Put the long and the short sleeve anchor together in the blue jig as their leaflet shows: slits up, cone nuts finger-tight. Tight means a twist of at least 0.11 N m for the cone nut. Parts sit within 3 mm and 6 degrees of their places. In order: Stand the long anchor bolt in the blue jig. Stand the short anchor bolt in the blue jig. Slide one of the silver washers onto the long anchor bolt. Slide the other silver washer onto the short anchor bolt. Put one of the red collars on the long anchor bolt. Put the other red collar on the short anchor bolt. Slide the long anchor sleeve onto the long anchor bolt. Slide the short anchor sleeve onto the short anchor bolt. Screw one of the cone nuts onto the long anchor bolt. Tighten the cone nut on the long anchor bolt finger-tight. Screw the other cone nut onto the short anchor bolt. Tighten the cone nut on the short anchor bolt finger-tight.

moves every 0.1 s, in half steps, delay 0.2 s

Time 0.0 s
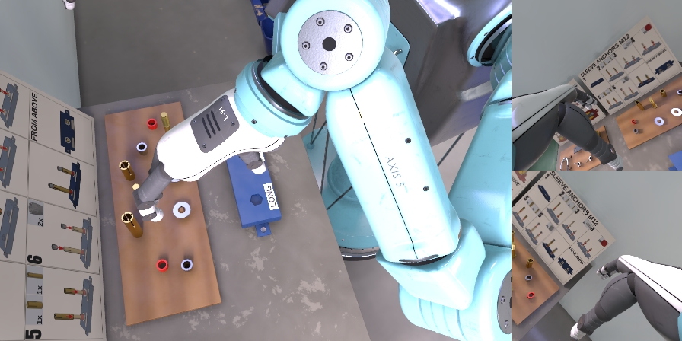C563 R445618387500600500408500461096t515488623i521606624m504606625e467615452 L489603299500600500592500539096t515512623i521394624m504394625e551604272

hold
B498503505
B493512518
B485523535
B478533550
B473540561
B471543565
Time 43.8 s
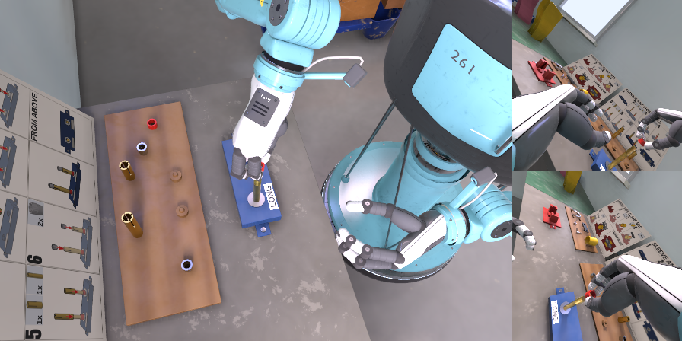C563 R504642325500600500445500417012t515532624i524559625m506559625e493627406 L538649306407500538538500593031t515477624i521430625m504430625e659673320

hold
hold
R500510500497500500500
R502518501493500503500
R502518501
R500516500497500500500
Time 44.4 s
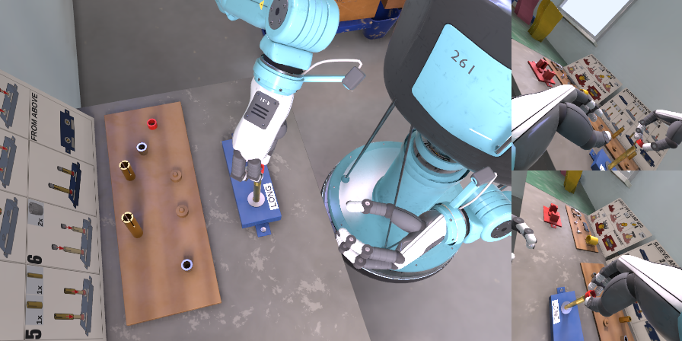C563 R504644325500600499445499417012t515532624i524559625m506559625e493628408 L538649306407500538538500593031t515477624i521430625m504430625e659673320

R500518500
R500526500
R500540500
R500556500
R502566501e511522523
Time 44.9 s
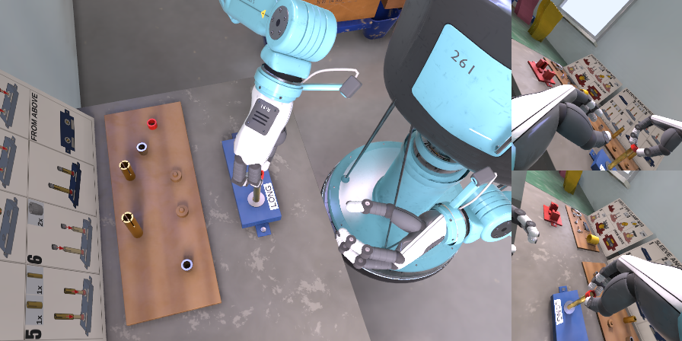C563 R504650325499600497445497417012t515532624i524559625m506559625e495632411 L538649306407500538538500593031t515477624i521430625m504430625e659673320

R499566502
R499556502
R502540501
R500522500
R500508500
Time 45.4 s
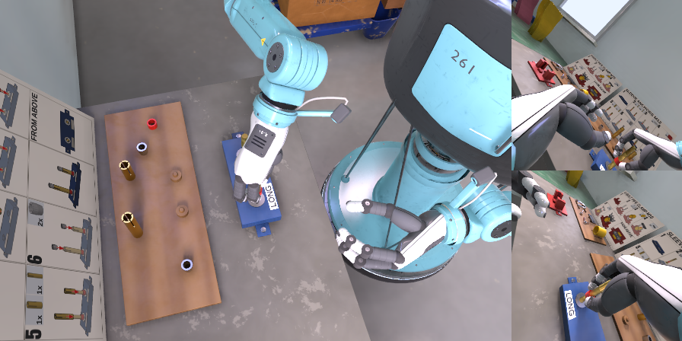C563 R504666325499600497445497417012t515532624i524559625m506559625e498637416 L538649306407500538538500593031t515477624i521430625m504430625e659673320

hold
hold
hold
Rt501503499i500498499
Rt500501500i500499500m500499500
Rt500499500i500501500m500501500
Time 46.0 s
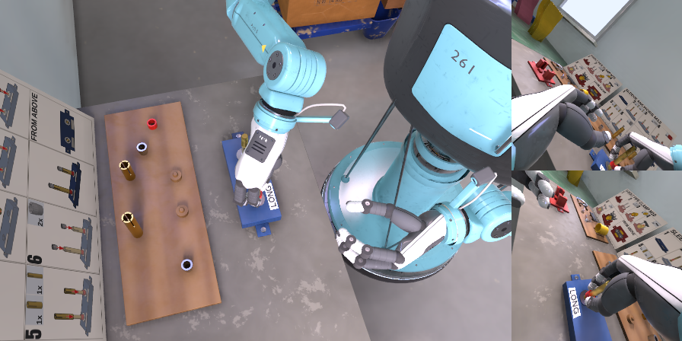C563 R504667325499600497445497417012t515532624i524559625m506559625e498638416 L538649306407500538538500593031t515477624i521430625m504430625e659673320

Rt500499500i500502500m500502500
Rt500498500i500502500m500502500
Rt500498500i500503500m500503500
Rt500494500i500507500m500507500
Rt500495500i500507500m500507500
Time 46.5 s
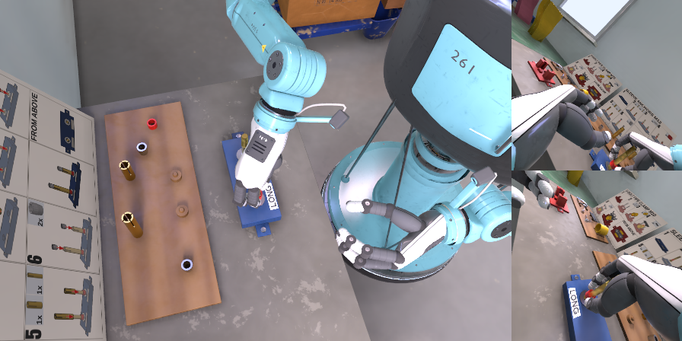C563 R504667325499600497445497417017t515530624i524561625m506561625e498638416 L538649306407500538538500593031t515477624i521430625m504430625e659673320

hold
hold
hold
R500498500
R500494500
R500476500
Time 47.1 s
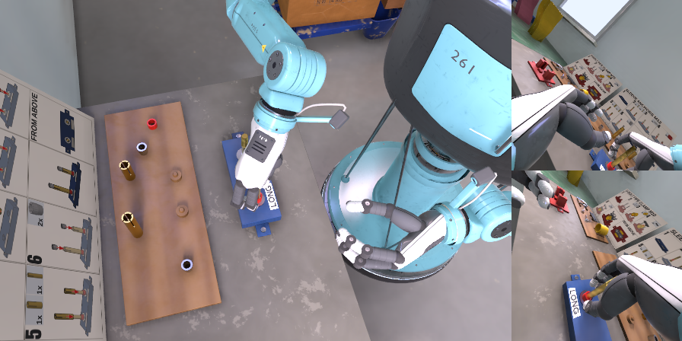C563 R504667325499600497445497417028t515525624i524568625m506568625e498638416 L538649306407500538538500593031t515477624i521430625m504430625e659673320

R500454500
R500430500
R500414500
R495406504
R483412513
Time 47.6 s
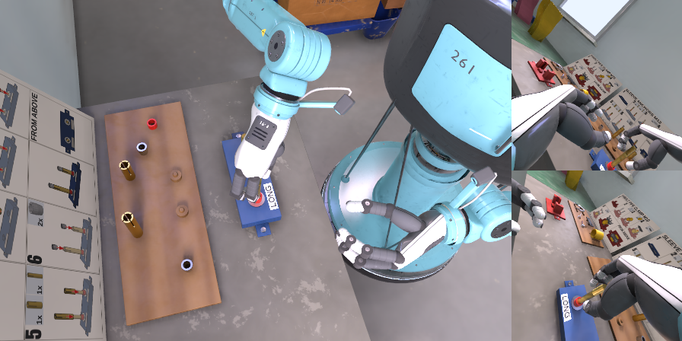C563 R504653325499600496445497417028t515525624i524568625m506568625e495633412 L538649306407500538538500593031t515477624i521430625m504430625e659673320

R458456534502508501500
R432508554503518500500e494484567
R417536564501520498500
R415540564501518498500
R417540564503518500500
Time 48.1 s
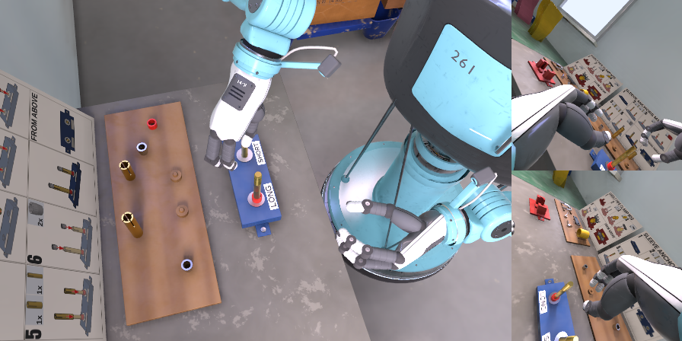C563 R491646335499600497437498422028t515525624i524568625m506568625e493626422 L538649306407500538538500593031t515477624i521430625m504430625e659673320

R417540564502518501500
R417540564502518501500
R416540566500518500500
R417540564501518498500
R421538559503518500500
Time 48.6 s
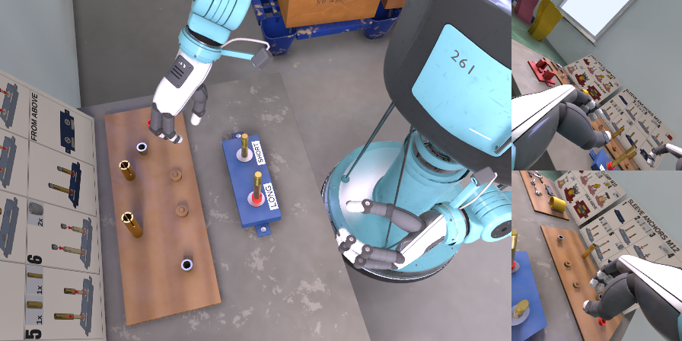C563 R469656352500600499425499434028t515525624i524568625m506568625e496623441 L538649306407500538538500593031t515477624i521430625m504430625e659673320

R436536548502516501500
R454532536500510500500
R475528521500506500500
R491522506
R500514500
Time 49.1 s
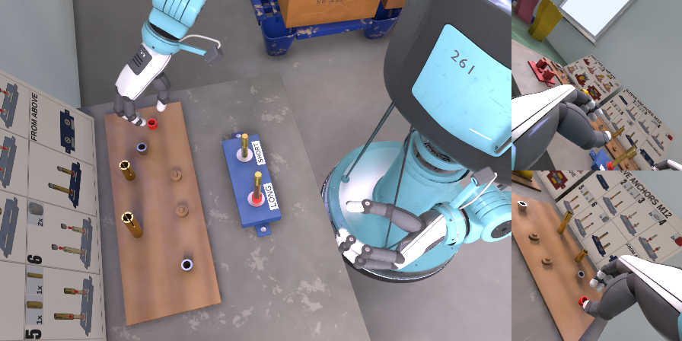C563 R454665364500600500418500443028t515525624i524568625m506568625e499622447 L538649306407500538538500593031t515477624i521430625m504430625e659673320

hold
hold
hold
R500514500t500504500i500495500m500495500
R500526500
R500530500i500495500m500495500
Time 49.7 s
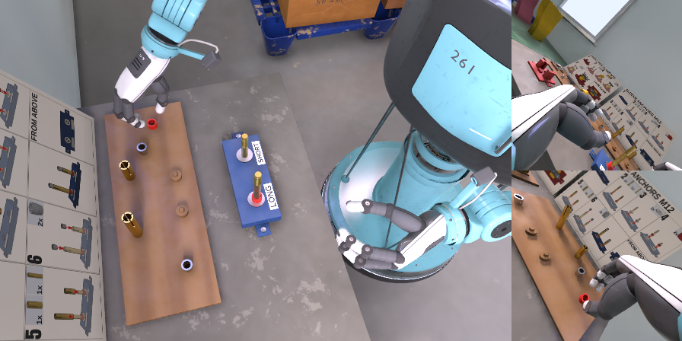C563 R454667364500600500418500443028t515525624i524568625m506568625e499623447 L538649306407500538538500593031t515477624i521430625m504430625e659673320

R501526498t500503500i500495500m500495500
R501516498t500503500i500495500m500495500
R500508500i500495500m500495500
Rt500503500i500494500m500495500
Rt500503500i500494500m500495500
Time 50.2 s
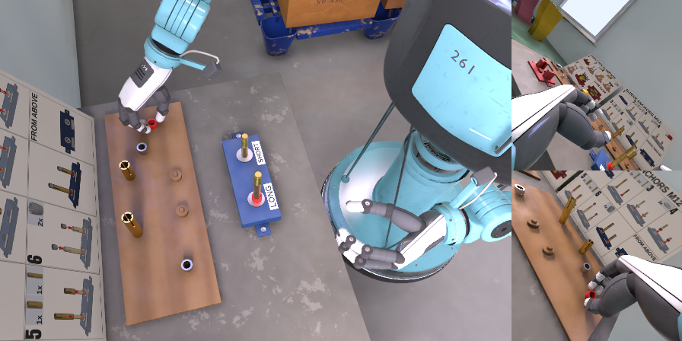C563 R454673364500600500418500443014t515531624i524560626m506560625e500625447 L538649306407500538538500593031t515477624i521430625m504430625e659673320

Rt499500500i500499499m500499499
Rt500504499i499499499m500499499
Rt501506499
Ri499497499m500497499
R500498500
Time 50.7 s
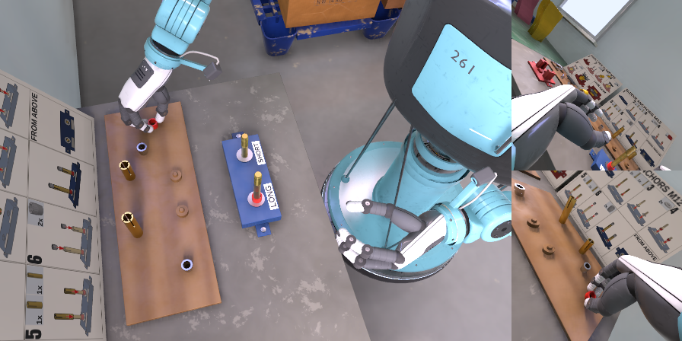C563 R454674364500600500418500443011t515531624i524557625m507557625e500625447 L538649306407500538538500593031t515477624i521430625m504430625e659673320

R503484500e496486502
R510466497500498500500
R535450486500488500500
R565446475500478500500
R585446467502470501500
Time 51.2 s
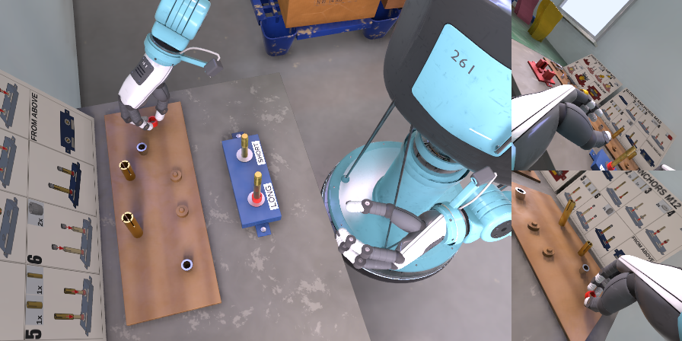C563 R456669363500600500419500442011t516531625i524557625m507557625e499622447 L538649306407500538538500593031t515477624i521430625m504430625e659673320

R597452464500466500500
R602454460500466500500
R602454460500466500500
R600454463501466498500
R593460466501470498500
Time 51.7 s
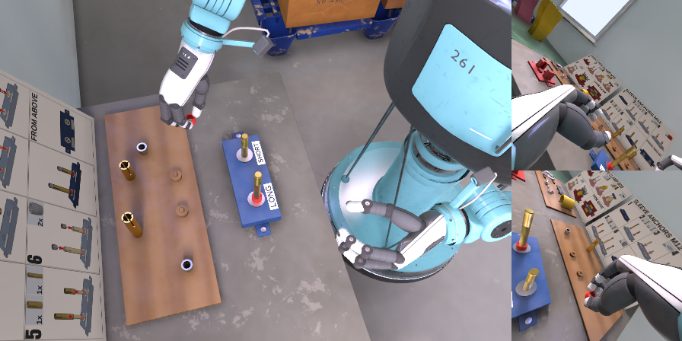C563 R480655354499600500438499422011t516531625i524557625m507557625e497621445 L538649306407500538538500593031t515477624i521430625m504430625e659673320

R571476472501476498500
R546494481500484497500
R521508491498492499500t499506498
R508514499
R500510500
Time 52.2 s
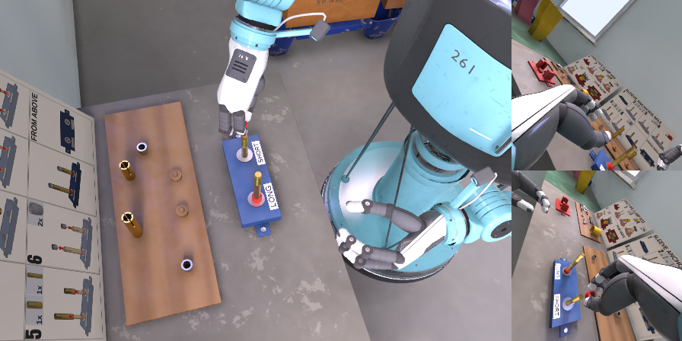C563 R499649347499600500457500410011t516532624i524557625m507557625e495623437 L538649306407500538538500593031t515477624i521430625m504430625e659673320

R500504500
R500502500
hold
R498502499
R497508498503500500500
R496516495504500501500
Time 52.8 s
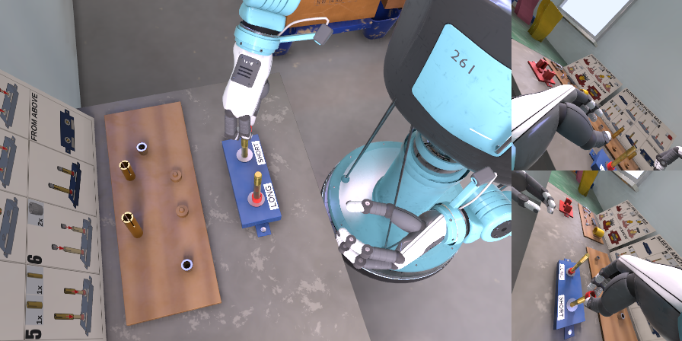C563 R499651347499600500457500410010t515532624i524557625m507557625e496624438 L538649306407500538538500593031t515477624i521430625m504430625e659673320

R498518496503500502500
R498518499
R500524500
R500534500
R502548501t501505499i500498500
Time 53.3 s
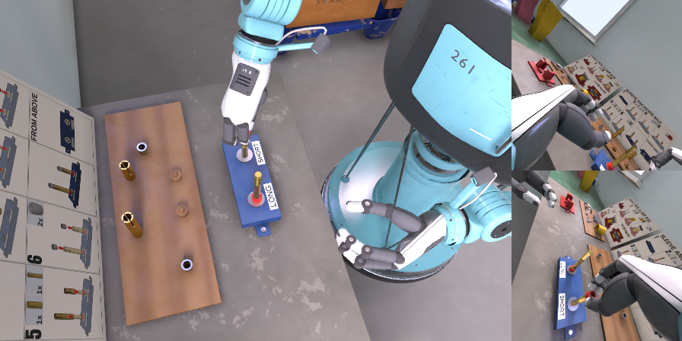C563 R498656347499600502457501410010t515532624i524557625m507557625e496626437 L538649306407500538538500593031t515477624i521430625m504430625e659673320

R502560501
R500556500
R500542500
R500522500
R500508500
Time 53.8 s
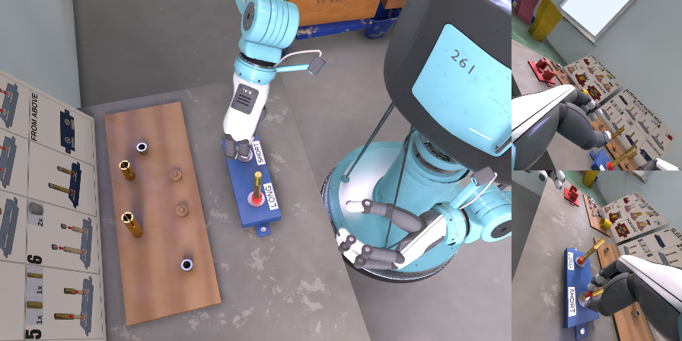C563 R498669347499600502457501410010t515532624i524557626m507557625e499630439 L538649306407500538538500593031t515477624i521430625m504430625e659673320

hold
hold
Rt500504499m500498499
Rt500501500i500499500m500499500
Rt500499500i500501500m500501500
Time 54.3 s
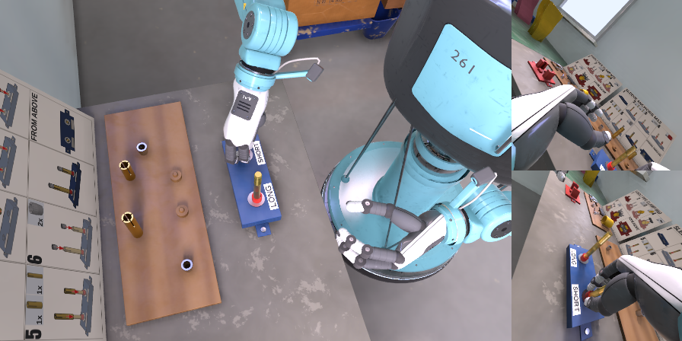C563 R498670347499600502457501410011t515532624i524557626m507557625e499631440 L538649306407500538538500593031t515477624i521430625m504430625e659673320

Rt500499500i500502500m500501500
Rt500498500i500503500m500502500
Rt500498500i500503500m500503500
Rt500495500i500507500m500508500
Rt500494500i500510500m500509500
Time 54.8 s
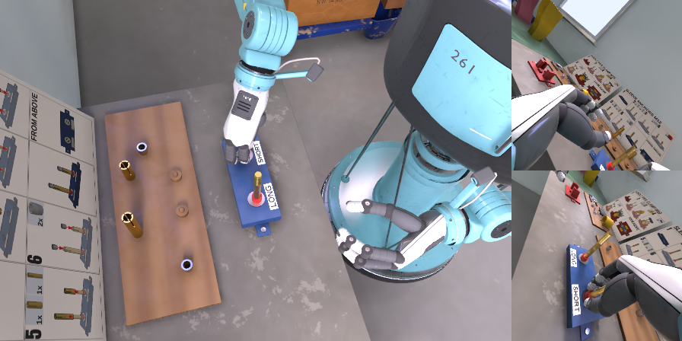C563 R498670347499600502457501410016t515529624i524560626m507559626e499631440 L538649306407500538538500593031t515477624i521430625m504430625e659673320

Rt500496500i500508500
Rt500499500
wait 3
R500498500
R500494500
R500478500i499499499e491486496
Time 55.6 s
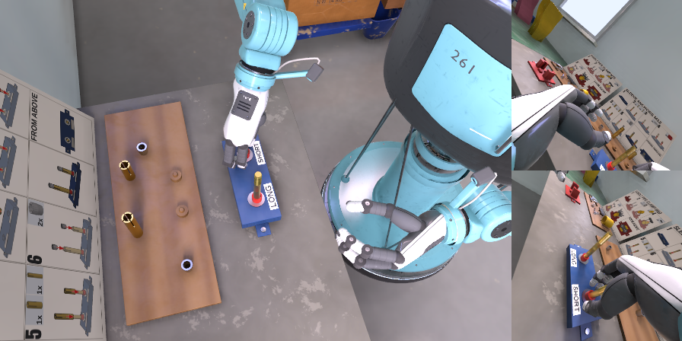C563 R498670347499600502457501410029t515525624i524569626m507568626e499631440 L538649306407500538538500593031t515477624i521430625m504430625e659673320

R500458500
R500432500
R497416498
R482418484
R462434468501502498500
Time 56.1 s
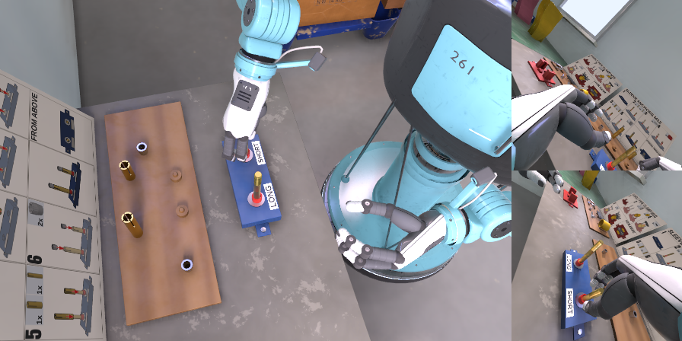C563 R498659347498600502457501410029t515525624i523568625m507568626e496626437 L538649306407500538538500593031t515477624i521430625m504430625e659673320

R439464451501504498500
R424490438498504499500
R416504432497504500500
R414506431499504502500
R414504431499506502500
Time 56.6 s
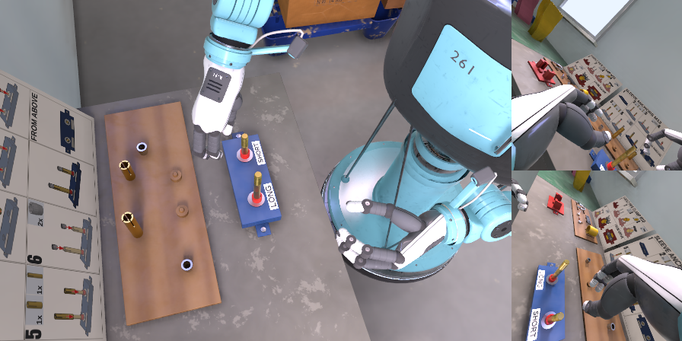C563 R484647335500600502455502411029t515525624i523568625m507568626e492625422 L538649306407500538538500593031t515477624i521430625m504430625e659673320

R414504431497506500500
R416506432497504500500
R419506435499504502500
R434510448498504503500
R453514462498504503500
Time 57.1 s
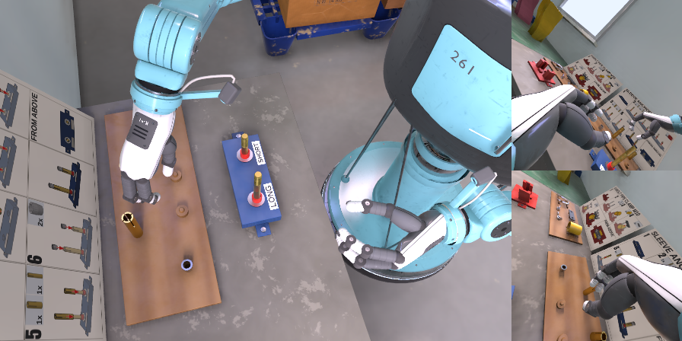C563 R462649317501600501451502413029t515525624i523568625m507568626e492622401 L538649306407500538538500593031t515477624i521430625m504430625e659673320

R472520480
R490522493
hold
R499506502
hold
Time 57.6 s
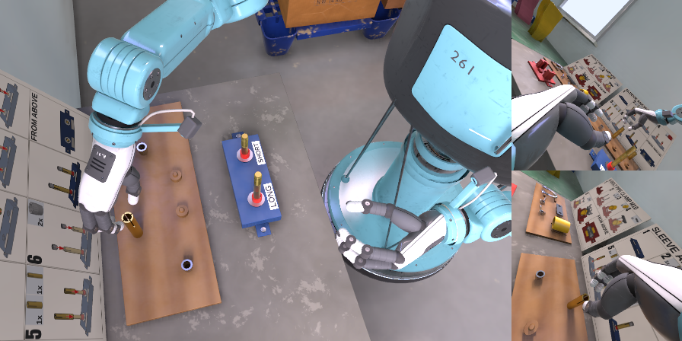C563 R454653310501600500450501414029t515525624i523568625m507568626e493622395 L538649306407500538538500593031t515477624i521430625m504430625e659673320

hold
R500512500t500503500i500499500m500497500
R500526500t500505500i500496500m500494500
R500530500t500505500e502508504
R498526499t500505500i500496500m500494500e503504507
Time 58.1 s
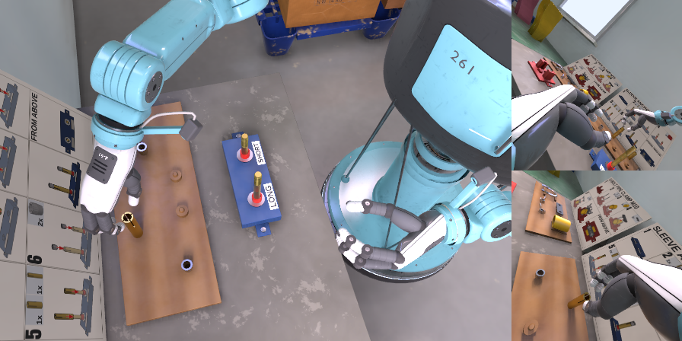C563 R454655310500600500449500414026t515526624i523568625m507567626e493623395 L538649306407500538538500593031t515477624i521430625m504430625e659673320

R500516500t500504500i500496500m500494500
R500508500t500504500i500496500m500494500
R500502500t500505500i500496500m500494499
Rt499500500i500496500m500499499
Rt500500499i500496500
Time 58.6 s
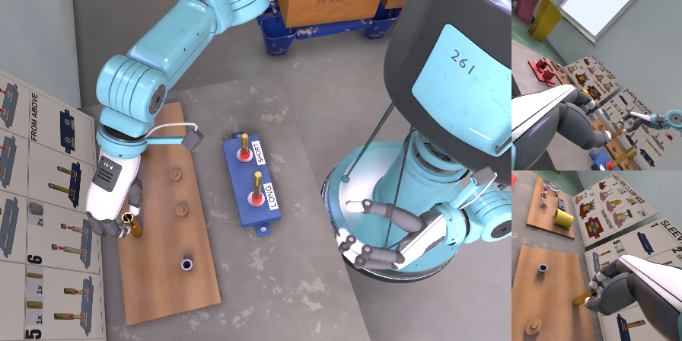C563 R453659310500600500449500414012t515532625i523561625m507558626e494624396 L538649306407500538538500593031t515477624i521430625m504430625e659673320

Rt500505499i500500499m499497499
Rt501510497i500499499m499495498
Rt501509498i500500499m499496499
Ri500498500
Rt500506499m500496499
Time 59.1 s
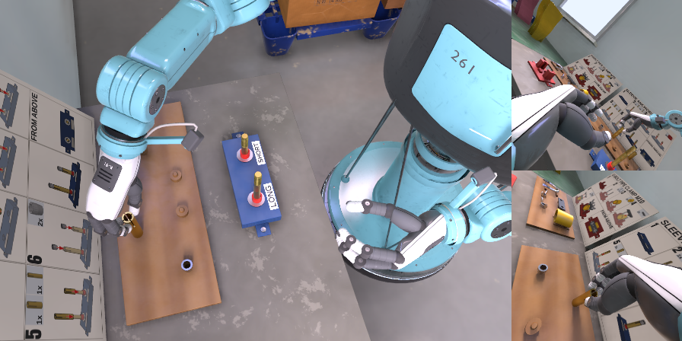C563 R454659310500600500449500414010t516534624i524561625m506557625e494624396 L538649306407500538538500593031t515477624i521430625m504430625e659673320

R500498500t500505499
R500486500i499497499
R500472500
R500460500
R506452502
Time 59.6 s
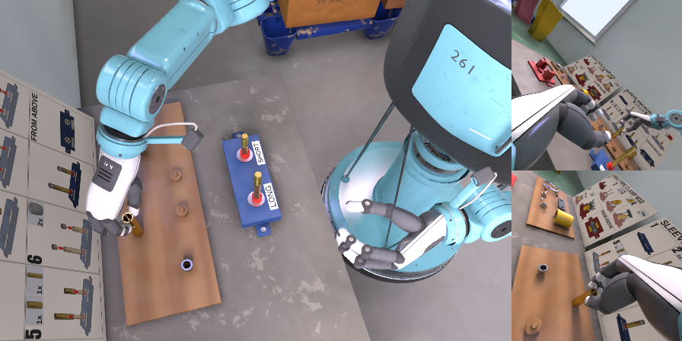C563 R454658310500600500449500414010t516534625i524560625m506557626e493623396 L538649306407500538538500593031t515477624i521430625m504430625e659673320

R530446509t500507498
R559444517500498500500m500496498
R579448524t500508498i499496499
R591452528500498500500
R598456528501496498500
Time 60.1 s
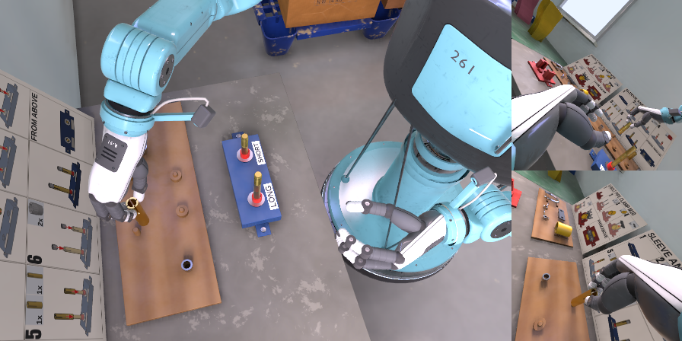C563 R462644313500600500450500413010t516534625i524560625m506557626e492620400 L538649306407500538538500593031t515477624i521430625m504430625e659673320

R598456528
R597456530501498498500
R597456530501496498500e495486507
R593458527e495482497
R584464523501498498500
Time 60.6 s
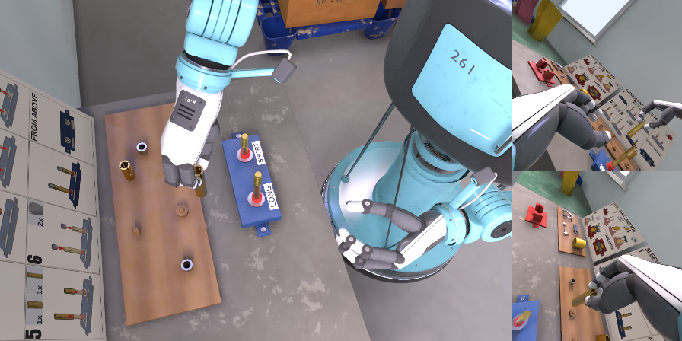C563 R487632320499600500452499412010t516534625i523560625m506557626e490619405 L538649306407500538538500593031t515477624i521430625m504430625e659673320

R562480517
R539498511501498498500
R519510504
R507514500
R502510501t499508497
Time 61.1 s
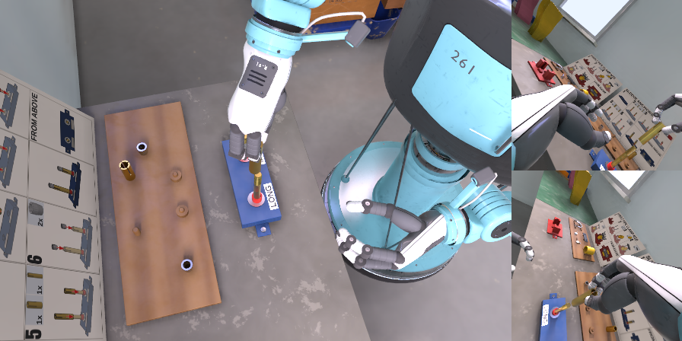C563 R504627325499600500453499411010t516534625i523560625m506557626e490618404 L538649306407500538538500593031t515477624i521430625m504430625e659673320

hold
R500500500
hold
hold
hold
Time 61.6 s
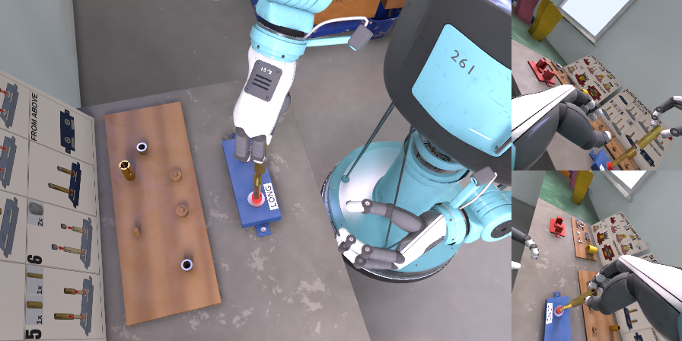C563 R504629325500600500454500411010t515534624i523560625m506557626e490619404 L538649306407500538538500593031t515477624i521430625m504430625e659673320

R500506500496500502500
R499514502492500504500
R499516502
R499514502
R500518500
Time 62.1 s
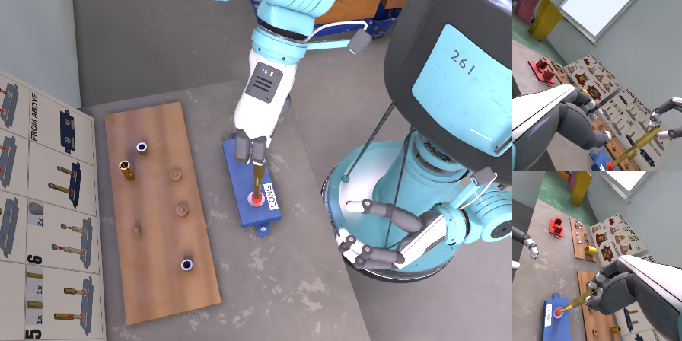C563 R504631325498600497454496411010t515534624i523560625m506557626e491621406 L538649306407500538538500593031t515477624i521430625m504430625e659673320

R500524500
R500538500
R501554498
R501564498
R500564500
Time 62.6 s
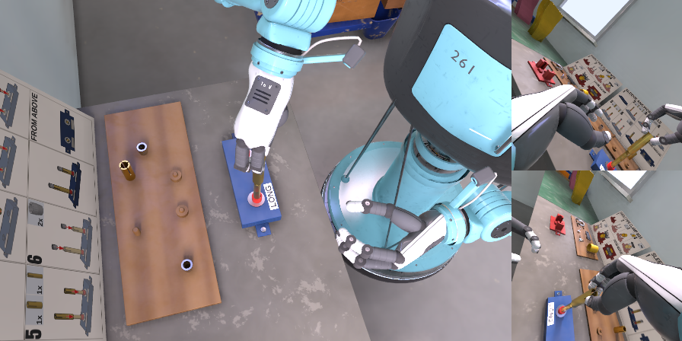C563 R504640325498600497454496411010t515534624i523560625m506557626e492625409 L538649306407500538538500593031t515477624i521430625m504430625e659673320

R500556500499500502500
R500540500
R500522500
hold
hold
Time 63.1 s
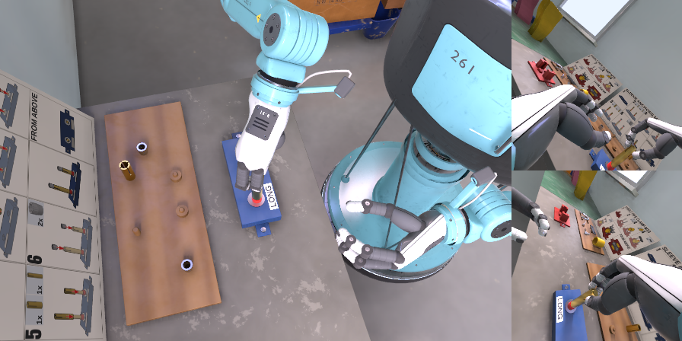C563 R504653325497600496454495411010t515534624i523560625m506557626e495631414 L538649306407500538538500593031t515477624i521430625m504430625e659673320

hold
Rt499504499i500498499m500498499
Rt501500500i500499500m500499500
Rt500499500i500501500m500501500
Rt500499500i500502500m500502500
Rt500498500i500503500m500503500
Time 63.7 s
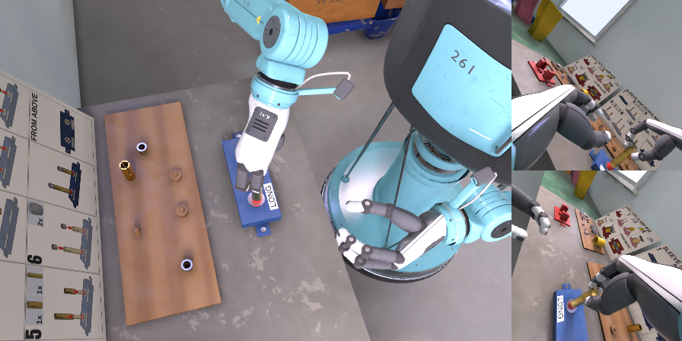C563 R504652325497600496454495411012t516532624i524561626m506557626e495632414 L538649306407500538538500593031t515477624i521430625m504430625e659673320

Rt500497500i500503500m500503500
Rt500493500i500507500m500510500
hold
Rt500496500i500504500
hold
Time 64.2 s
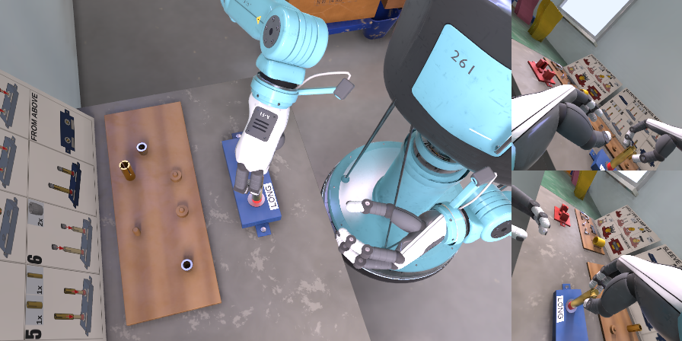C563 R504652325497600496454495411026t515526624i524567625m507567626e495631414 L538649306407500538538500593031t515477624i521430625m504430625e659673320

Rm500500499
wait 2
R500498500
R500486500
R500466500
R488452503
R465450507501502498500
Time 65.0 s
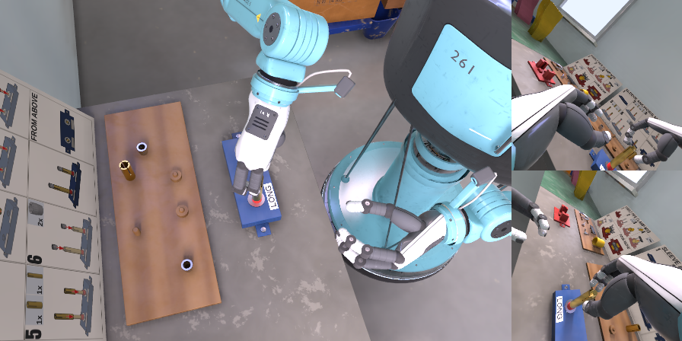C563 R504649325497600496454495412029t515525624i524569625m506568625e494630413 L538649306407500538538500593031t515477624i521430625m504430625e659673320

R435468512501504498500
R411500518501506498500
R398524523503506500500
R393532522503506500500e499492539
R393532522501506498500
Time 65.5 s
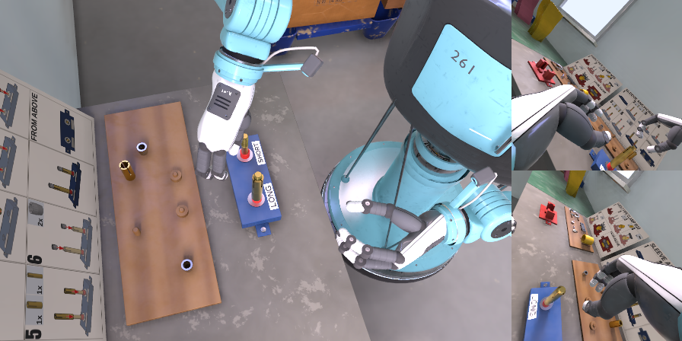C563 R486645329498600498450497413029t515525624i524569625m506568625e492625418 L538649306407500538538500593031t515477624i521430625m504430625e659673320

R393532522501508498500
R395532523
R396532522502506501500
R407530520502506501500
R429528513500506500500
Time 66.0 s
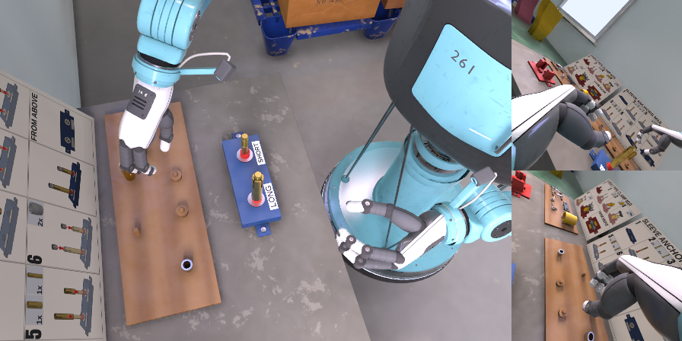C563 R455654335500600500445500416029t515525624i524569625m507568625e492624422 L538649306407500538538500593031t515477624i521430625m504430625e659673320

R455526507500504500500
R480524503
R496520502
hold
hold
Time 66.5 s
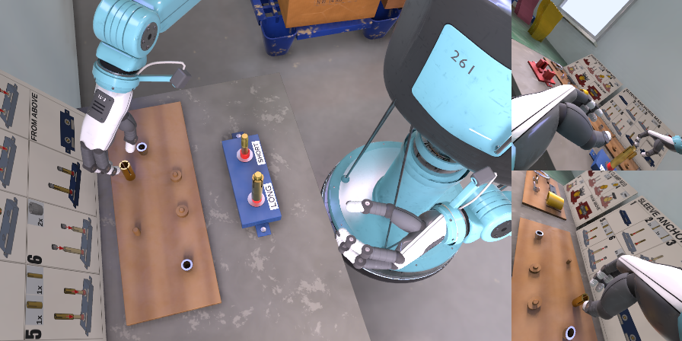C563 R447660337501600500444500417029t515525624i524569625m507568625e492625420 L538649306407500538538500593031t515477624i521430625m504430625e659673320

hold
R501514498t500505500i500495500m500496500
R500526497
R498530499t500505500i500495500m500496500
R500526500t500505500i500495500m500496500
